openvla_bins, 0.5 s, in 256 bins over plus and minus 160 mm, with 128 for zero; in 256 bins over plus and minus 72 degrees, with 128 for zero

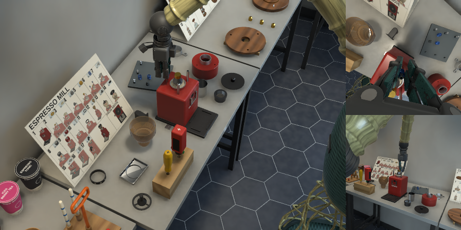R -38 -167 1782, 0 65 76, 20 -74 64, 16. Base. Camera 1452, 0 -66 -75

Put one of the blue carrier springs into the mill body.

129 134 135 128 128 128 22 128 128 128
